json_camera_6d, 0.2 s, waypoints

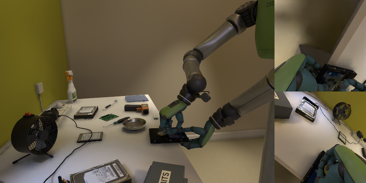R 128 167 735, 0 97 24, -98 5 -19, 0, tips 17 37 106, 19 52 108, 7 44 68, -10 41 61, -21 40 55. L 178 185 770, -95 3 30, -5 -100 -5, 25, tips 14 -25 126, 21 -65 126, 4 -64 125, -13 -65 121, -27 -70 109. Camera 373, -4 -97 -24
{"right": {"position": [0.128, 0.167, 0.735], "rotation": [0.200, 0.236, -0.951, -0.980, 0.050, -0.194], "gripper": 0.000, "thumb": [0.017, 0.037, 0.106], "index": [0.019, 0.052, 0.108], "middle": [0.007, 0.044, 0.068], "ring": [-0.010, 0.041, 0.061], "little": [-0.021, 0.040, 0.055]}, "left": {"position": [0.178, 0.185, 0.770], "rotation": [-0.301, 0.066, -0.951, -0.048, -0.997, -0.054], "gripper": 0.025, "thumb": [0.014, -0.025, 0.126], "index": [0.021, -0.065, 0.126], "middle": [0.004, -0.064, 0.125], "ring": [-0.013, -0.065, 0.121], "little": [-0.027, -0.070, 0.109]}}

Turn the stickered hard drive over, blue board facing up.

{"right": {"position": [0.128, 0.171, 0.737], "rotation": [0.200, 0.236, -0.951, -0.980, 0.050, -0.193], "gripper": 0.000, "thumb": [0.018, 0.040, 0.105], "index": [0.019, 0.050, 0.106], "middle": [0.006, 0.043, 0.069], "ring": [-0.010, 0.041, 0.060], "little": [-0.021, 0.040, 0.056]}, "left": {"position": [0.179, 0.186, 0.770], "rotation": [-0.301, 0.066, -0.951, -0.050, -0.997, -0.053], "gripper": 0.010, "thumb": [0.014, -0.029, 0.126], "index": [0.021, -0.065, 0.125], "middle": [0.004, -0.064, 0.125], "ring": [-0.013, -0.065, 0.121], "little": [-0.028, -0.070, 0.109]}}
